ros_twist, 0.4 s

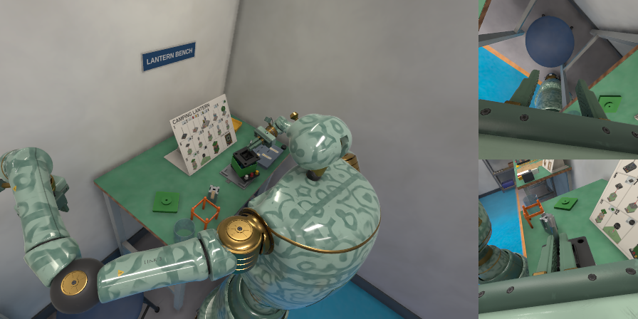R 473 -234 185, -1 94 -33, 100 0 -1, 6. L 457 547 254, 0 0 -100, 67 -74 0, 58. Base. Camera -75 497 923, 47 -57 -67, -63 -75 20

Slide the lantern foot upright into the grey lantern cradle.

right_twist: {linear: {x: 0.025, y: 0.049, z: -0.012}, angular: {x: 0.00, y: -0.02, z: 0.54}}
right_gripper: {position: 0.000}
left_twist: {linear: {x: 0.000, y: 0.000, z: 0.000}, angular: {x: 0.00, y: 0.00, z: 0.00}}
left_gripper: {position: 0.058}
cmd_vel: {linear: {x: 0.000, y: 0.000}, angular: {z: 0.000}}
